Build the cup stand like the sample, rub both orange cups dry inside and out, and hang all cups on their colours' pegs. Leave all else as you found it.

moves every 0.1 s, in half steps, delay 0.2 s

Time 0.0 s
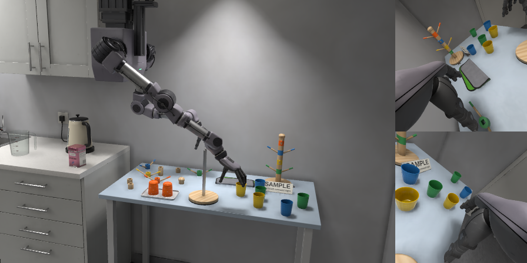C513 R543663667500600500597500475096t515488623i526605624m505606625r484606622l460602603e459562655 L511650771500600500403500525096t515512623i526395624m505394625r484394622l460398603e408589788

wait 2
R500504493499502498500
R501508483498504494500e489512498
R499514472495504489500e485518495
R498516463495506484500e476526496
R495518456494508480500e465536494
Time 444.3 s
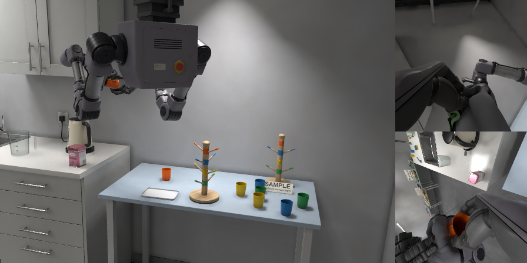C513 R384549724432477431453586519048t514515624i523577625m505579625r488543556l472540551e464581688 L379533722558570542455571446005t517471625i521449626m505454625r488457556l472460551e371572643

R498498501545508540500 L475518524454492458500
R498498501547508543500 L475522524450492456500
R500498500548508545500 L478526521450492456500
R500498500548508545500 L480528520450492456500
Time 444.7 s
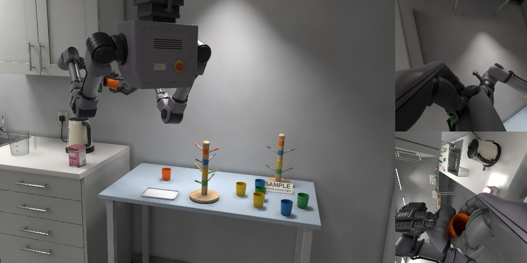C513 R384549724434481427434561544048t513515624i523577625m505579625r488543556l472540551e467584682 L375535726575561525476561424005t516471625i521449626m505453625r488457556l472460551e368570644

R500498500547508543500 L482532516451492458500t502474491
R500498500547508543500 L484534513453492457500
R500498500548508545500 L487538509452492455500
R500496500548508545500 L490542507450492456500
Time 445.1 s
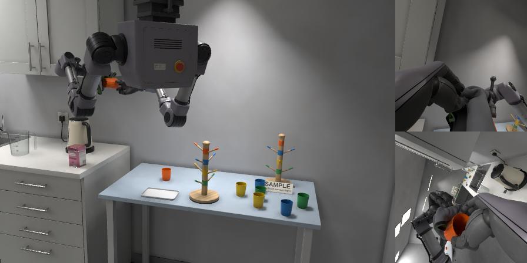C513 R384549724435486425424520562048t514515624i523577625m505579625r488543556l472540551e471586678 L371540730590542511495535406005t514471625i521449626m505452625r488457556l472460551e366569643

R500494500548508545500 L495544503451492458500
R499492498549508547500 L497546499450492456500
R499492496551506546500 L501548494450492456500
R498494497551506546500 L506546491450492456500
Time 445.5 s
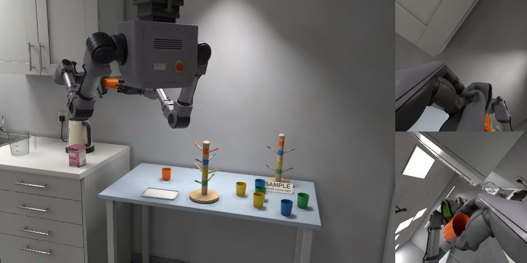C513 R384549724434492425429474565048t514513624i523575625m505576625r488543556l472540551e476587679 L369546731599514506506501400005t513471625i521450625m505451626r488457556l472460551e367572640

R498496497551506546500 L510542489451492458500
R499498498551506546500 L512538485451492458500
R499500498550506544500 L512534482451492458500
R500502500550506544500 L515532479450492456500
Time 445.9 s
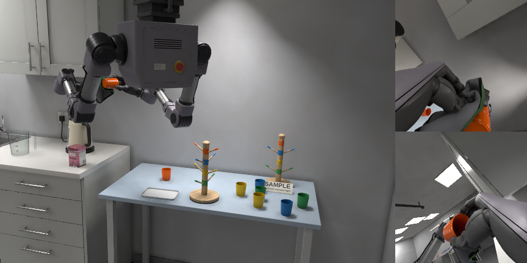C513 R384548723432497427447432552048t514513624i523575625m505577625r488543556l472540551e476586685 L370554729598485512506464407005t511471625i521451625m505451626r488457556l472460551e370577634

R502504499549506542500 L518526476451494458500
R502502499550508544500 L520524475451494458500
R501502497550508544500 L521518474453492457500
R499504498552506543500 L524516470452492455500
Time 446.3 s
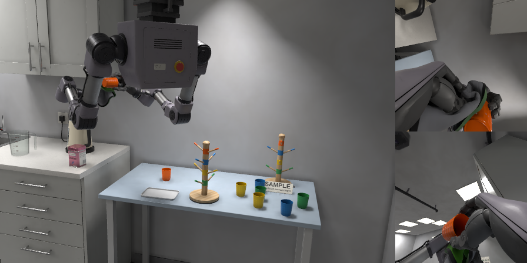C513 R384548723429500430475406525048t515513624i523575625m505577626r488543556l472540551e474582693 L372560725589463526494433426004t510470625i521451625m505450627r488457556l472460551e375582626

R499504498551506541500 L525512472453494457500m500513493
R499504498551506541500 L525506472453494457500
R501504497548506540500 L525500472455494460500
R501504497543504537500 L520498472460494464500
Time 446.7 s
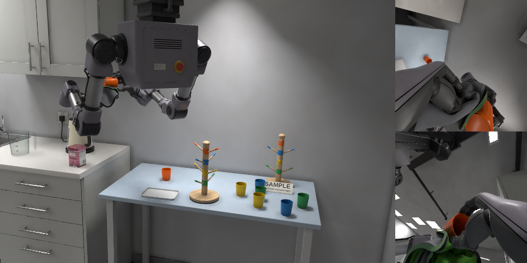C513 R384548723424501435507401491048t516514624i523576625m505577626r488543556l472540551e468577700 L376563720573449546473417451004t509470624i521451625m505450627r488457556l472460551e382587617

R501504497532502527500 L511496476468496473500
R499502498524502518500 L501496480477498479500
R500502500513502508500 L495496484488500489500
R500502500507500503500 L491496489
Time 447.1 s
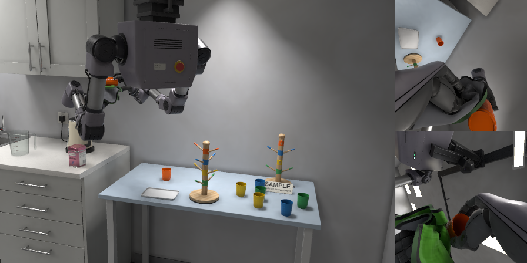C513 R384548723422499437529411465048t514514624i523576625m505577626r488543556l472540551e465573705 L379562715558448563455415472004t508470624i520452625m505450627r488457556l472460551e385588610

L492496491499500498500
L494498494
hold
hold
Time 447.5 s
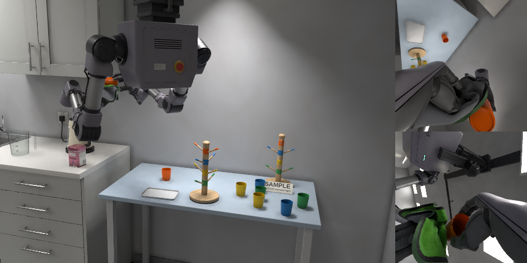C513 R384549723422500438531413461048t514514624i523576625m505577626r488543556l472540551e464572705 L378561713556448565452416475004t508470624i520452625m505450627r488457556l472460551e382588608

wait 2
L498496501
L499492503
L499490503
L501490502
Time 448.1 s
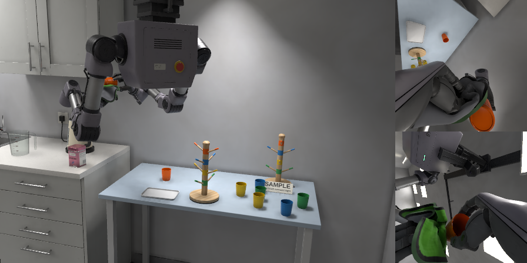C513 R384549723422500438531413461048t514514624i523576625m505577626r488543556l472540551e464572705 L377561713556448565452416475004t508470624i520452625m505450627r488457556l472460551e382588608

hold
hold
hold
hold
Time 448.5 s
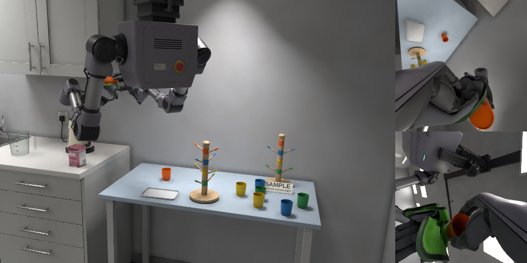C513 R384548723422500438531413461048t514514624i523576625m505578625r488543556l472540551e464572705 L377560713556448565452416475004t508470624i520452625m505450627r488457556l472460551e382588608

hold
R500500500497500495500 L498498504504500502500
R500500500492498491500 L494498506508502509500
R500502500482496483500 L492498510517504515500
R500502500473496477500t505529494i499486498 L488498515524504522500
R500502500466496470500 L485498517534504530500
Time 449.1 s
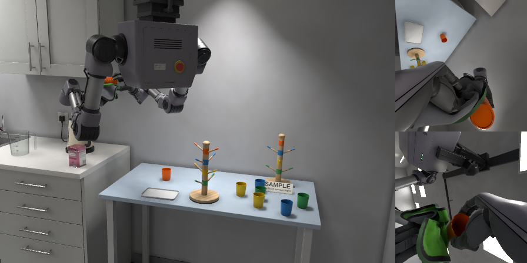C513 R384548723422500437528411465048t513514624i523576625m505578625r488543556l472540551e465573705 L377560714559448562455415471004t508470624i520452625m505450627r488457556l472460551e380588610

R500502500459494462500 L481496522541506538500
R500502500457492459500 L480494525544506538500
R500502500453492457500 L480488525546506542500
R500502500450492456500 L482484524547506543500
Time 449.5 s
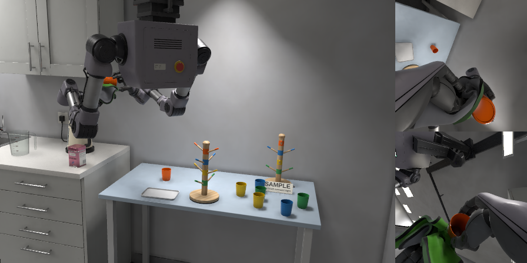C513 R384548723425501434507401490048t513514624i523576626m505578625r488543556l472540551e469578699 L374559717573449546473417451004t509470624i520452625m505450627r488457556l472460551e376585616

R500504500452492455500 L482482524547506543500
R500506500451492453500t508527494i499484497m500481496 L485476524549508542500
R500508500451492453500 L486472523549508542500
R499512498450492452500t510525495i498482496m500479496 L488466522549506542500
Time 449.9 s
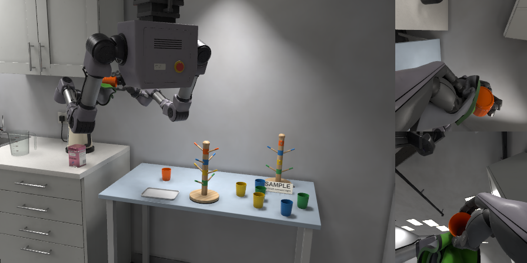C513 R384547724429500430478405522048t510517624i523577626m505582625r488543556l472540551e474582692 L370558721588462527493433426004t511470625i521451625m505451627r488457556l472460551e371581623

R498514497451492451500t506526494i499483496 L491462520549506542500
R498516497451492451500 L498456518549506542500
R497502499451492453500t498525494i499488498m500488497 L499468513547506543500
R498500501449492454500t497524494m500490497 L499470510549508542500
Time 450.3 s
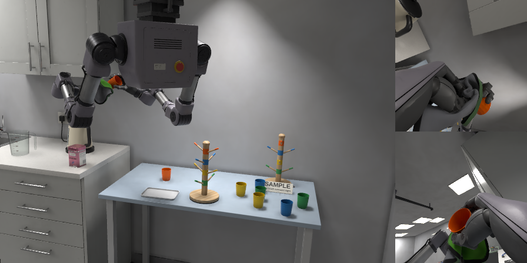C513 R384548723432498427449429549039t517520624i523573625m505575625r488543556l472540551e477586684 L368553724598484512505461408004t513471625i521451625m505452626r488457556l472460551e367577631

R498500501450492456500t500525494i499487498m500485496 L499470506547508543500
R498500501453494457500 L501470502547506543500
R498500501453494457500 L504470499547506543500
R500502500451492458500 L508468497549508542500
